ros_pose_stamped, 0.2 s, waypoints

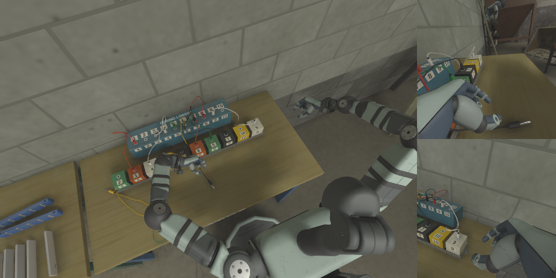R 506 -304 1069, 7 57 -82, 99 -13 -1, 16, tips 12 19 104, 13 59 105, 5 36 62, -8 34 56. L 492 185 901, -57 -31 -76, -48 88 1, 15, tips 13 -20 104, 13 -59 105, 6 -37 62, -9 -33 56. Base. Camera 124 234 1915, 45 -13 -89, -39 -92 -6
right_pose: {position: {x: 0.5060, y: -0.3041, z: 1.0690}, orientation: {x: -0.719, y: -0.627, z: -0.224, w: 0.200}}
right_gripper: {position: 0.0156}
right_thumb: {thumb_x: 0.0124, thumb_y: 0.0194, thumb_z: 0.1040}
right_index: {index_x: 0.0126, index_y: 0.0591, index_z: 0.1050}
right_middle: {middle_x: 0.0052, middle_y: 0.0361, middle_z: 0.0622}
right_ring: {ring_x: -0.0082, ring_y: 0.0341, ring_z: 0.0556}
left_pose: {position: {x: 0.4919, y: 0.1847, z: 0.9006}, orientation: {x: 0.234, y: -0.908, z: 0.083, w: 0.338}}
left_gripper: {position: 0.0154}
left_thumb: {thumb_x: 0.0128, thumb_y: -0.0197, thumb_z: 0.1044}
left_index: {index_x: 0.0130, index_y: -0.0589, index_z: 0.1053}
left_middle: {middle_x: 0.0056, middle_y: -0.0365, middle_z: 0.0621}
left_ring: {ring_x: -0.0085, ring_y: -0.0335, ring_z: 0.0558}
base: {forward: 0.0000, left: 0.0000, turn_left: 0.000}

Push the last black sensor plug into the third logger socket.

right_pose: {position: {x: 0.5063, y: -0.3042, z: 1.0693}, orientation: {x: -0.718, y: -0.627, z: -0.224, w: 0.201}}
right_thumb: {thumb_x: 0.0122, thumb_y: 0.0194, thumb_z: 0.1041}
right_index: {index_x: 0.0130, index_y: 0.0589, index_z: 0.1051}
right_middle: {middle_x: 0.0051, middle_y: 0.0360, middle_z: 0.0616}
right_ring: {ring_x: -0.0082, ring_y: 0.0341, ring_z: 0.0557}
left_pose: {position: {x: 0.5000, y: 0.1802, z: 0.8692}, orientation: {x: 0.156, y: -0.922, z: 0.061, w: 0.348}}
left_thumb: {thumb_x: 0.0127, thumb_y: -0.0193, thumb_z: 0.1043}
left_index: {index_x: 0.0126, index_y: -0.0593, index_z: 0.1053}
left_middle: {middle_x: 0.0056, middle_y: -0.0366, middle_z: 0.0617}
left_ring: {ring_x: -0.0085, ring_y: -0.0334, ring_z: 0.0558}
